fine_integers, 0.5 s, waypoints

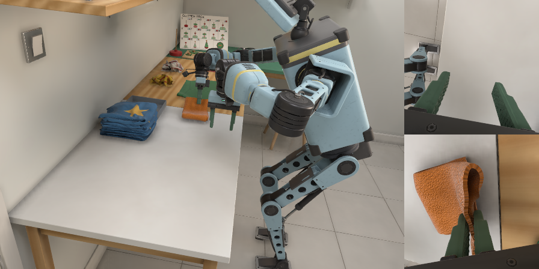R 522 -128 60, -4 35 -94, 9 -93 -35, 8. L 375 317 172, 0 0 -100, 100 -1 0, 61. Base. Camera 334 1334 691, 9 -87 -49, -98 -15 9
52155,-12760,5957,-27826,-1392,326,832,37491,31680,17207,-22248,-22106,-8,6096,0,0,0

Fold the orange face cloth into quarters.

52032,-11083,8291,-27520,-1365,329,758,37489,31689,17199,-22243,-22106,-10,6096,-1,20,0
